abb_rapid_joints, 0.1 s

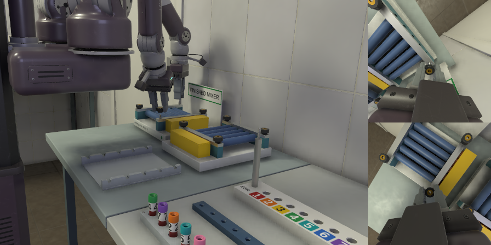R joints -45 25 42 107 1 -18 -1, 333 79 109, 29 28 -91, 71 -71 1, 25. L joints 7 32 52 57 1 38 125, 500 245 105, 0 -1 -100, 74 68 0, 25. Torso joints 833. Base. Camera -159 -872 339, 51 82 -25, 86 -52 3
T_ROB_R: MoveAbsJ [-44.6,25.5,41.6,107.1,0.5,-18.4,-0.9], vmax, fine, tool0;
T_ROB_R: g_MoveTo 24.6;
T_ROB_L: MoveAbsJ [7.5,32.3,52.2,57.2,0.7,38.1,124.5], vmax, fine, tool0;
T_ROB_L: g_MoveTo 24.6;
Set_torso [832.7];
Set_base [0.0,0.0,0.0];

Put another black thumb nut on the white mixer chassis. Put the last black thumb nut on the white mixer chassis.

T_ROB_R: MoveAbsJ [-44.5,25.8,41.7,106.8,0.4,-18.5,-0.9], vmax, fine, tool0;
T_ROB_R: g_MoveTo 0.0;
T_ROB_L: MoveAbsJ [7.4,32.7,52.2,57.0,0.7,38.0,124.5], vmax, fine, tool0;
T_ROB_L: g_MoveTo 0.5;
Set_base [-0.2,0.0,0.0];
